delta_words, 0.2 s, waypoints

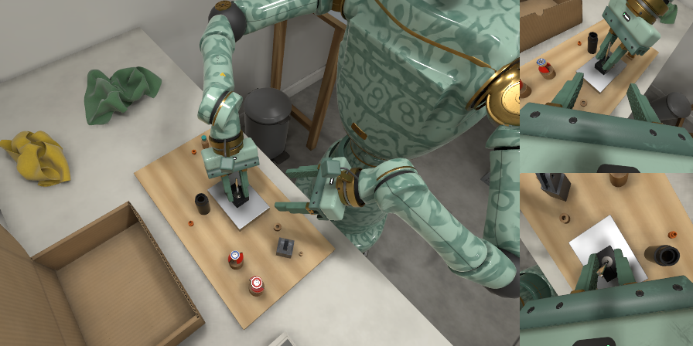R -38 634 332, 13 91 -40, -94 -1 -33, 26. L 68 559 301, -78 57 27, 32 0 95, 70. Base. Camera 697, 2 85 52, 100 -2 0

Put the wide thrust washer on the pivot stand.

R down 1 away 1 tipaway 0 open 1 L left 1 up 1 B500500500
